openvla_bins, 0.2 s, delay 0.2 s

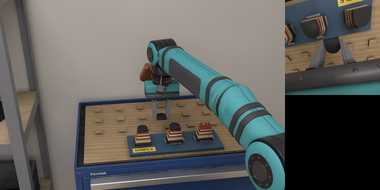R 64 66 1225, 0 90 44, -99 6 -12, 34. Base. Camera 705, -1 -90 -44

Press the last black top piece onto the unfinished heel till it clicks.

164 131 123 128 128 128 0 128 128 128
